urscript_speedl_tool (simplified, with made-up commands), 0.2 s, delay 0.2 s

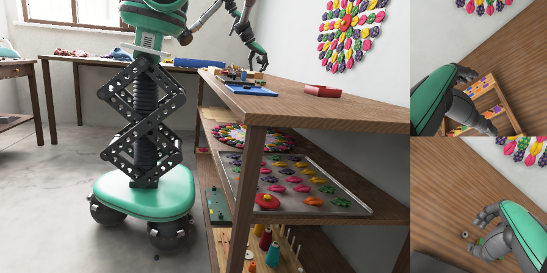R 271 45 1317, 0 100 1, 100 0 5, 34, tips 15 22 124, 23 72 125, 7 72 125, -10 41 66, -21 39 59. L 198 -135 1587, 0 100 0, -100 0 -10, 96, tips 15 12 123, 21 -106 124, 4 -106 125, -13 -107 122, -28 -104 102. Base. Camera 916, 3 31 95, 100 -9 0

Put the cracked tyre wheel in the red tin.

right: speedl(in_tool([-0.084, -0.188, -0.088, -0.02, 0.03, 0.27]), a=5)
right: rq_move(154)
right: set_thumb([0.000, 0.000, 0.000])
right: set_index([0.000, 0.000, 0.000])
right: set_middle([0.000, 0.000, 0.000])
right: set_ring([0.000, 0.000, 0.000])
right: set_little([0.000, 0.000, 0.000])
left: speedl(in_tool([0.000, 0.000, 0.000, 0.00, 0.00, 0.00]), a=5)
left: rq_move(0)
left: set_thumb([0.000, 0.000, 0.000])
left: set_index([0.000, 0.000, 0.000])
left: set_middle([0.000, 0.000, 0.000])
left: set_ring([0.000, 0.000, 0.000])
left: set_little([0.000, 0.000, 0.000])
set_base([0.000, 0.000, 0.00])
